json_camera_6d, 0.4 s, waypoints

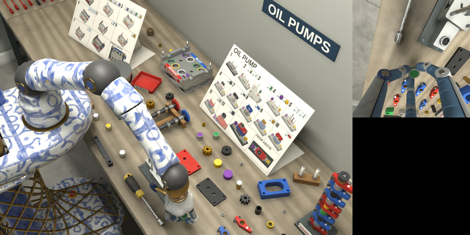R 18 314 1284, 9 62 78, 87 -43 24, 20, tips 0 -12 147, 19 10 147, -19 9 146. Base. Camera 1236, 1 -67 -74
{"arm": {"position": [0.018, 0.314, 1.284], "rotation": [-0.480, -0.659, 0.579, 0.873, -0.425, 0.239], "gripper": 0.020, "thumb": [0.000, -0.012, 0.147], "index": [0.019, 0.010, 0.147], "middle": [-0.019, 0.009, 0.146]}, "base": [0.000, 0.000, 0.000]}

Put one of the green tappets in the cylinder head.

{"arm": {"position": [0.035, 0.211, 1.303], "rotation": [-0.585, -0.612, 0.532, 0.808, -0.496, 0.317], "gripper": 0.005, "thumb": [0.000, -0.005, 0.144], "index": [0.008, 0.004, 0.142], "middle": [-0.009, 0.005, 0.143]}, "base": [0.000, 0.000, 0.000]}
